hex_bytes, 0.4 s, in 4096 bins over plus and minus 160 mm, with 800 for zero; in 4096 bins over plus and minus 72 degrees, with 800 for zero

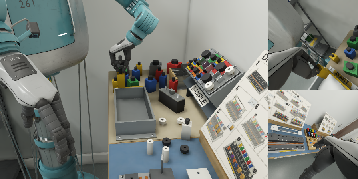R -147 240 301, 0 100 0, 77 0 -64, 96, tips 15 -12 123, 21 106 124, 4 106 125. L -60 361 874, 0 100 1, 99 1 -17, 2, tips 15 -35 124, 17 -59 125, 6 -44 63. Base. Camera 512, 0 46 89, 100 1 0

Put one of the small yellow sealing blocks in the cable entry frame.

8008008008008008000008008008008008008008008008007AC7F27FF800800800FEF800800800800800800800800800800800800
